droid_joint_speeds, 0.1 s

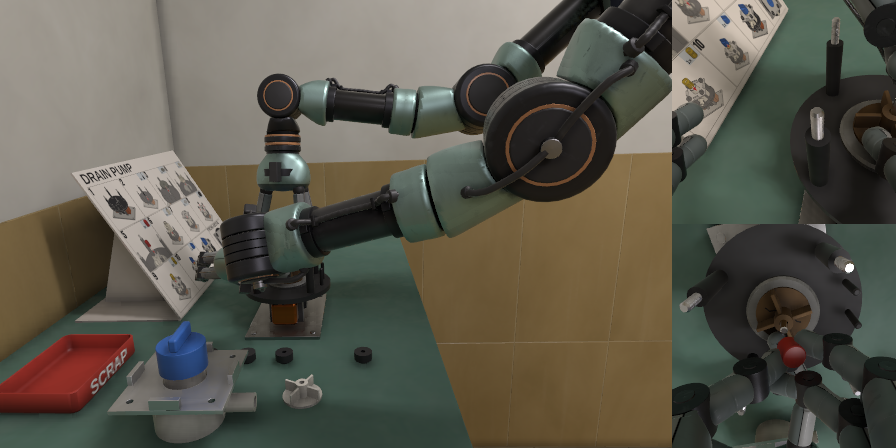R joints 40 -16 57 -4 -97 -170, 605 -64 138, 0 14 -99, -100 1 0, 0, tips 0 -6 142, 12 15 148, -12 -6 140. L joints 33 -7 39 64 -51 -14, 663 -19 97, 44 -78 -44, -90 -40 -19, 104, tips 0 61 145, 12 -60 147, -12 -60 147. Torso joints 823. Base. Camera 358 625 349, 22 -95 -24, -98 -21 -3

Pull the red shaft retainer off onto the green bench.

[-0.03, -0.01, 0.11, -0.01, -0.09, -0.01, 1.00, 0.000, 0.000, 0.000, 0.000, 0.000, 0.000, 0.000, 0.000, 0.000, 0.00, 0.00, 0.00, 0.00, 0.00, 0.00, 0.18, 0.000, 0.000, 0.000, 0.000, 0.000, 0.000, 0.000, 0.000, 0.000, 0.000, 0.000, 0.000, 0.00]
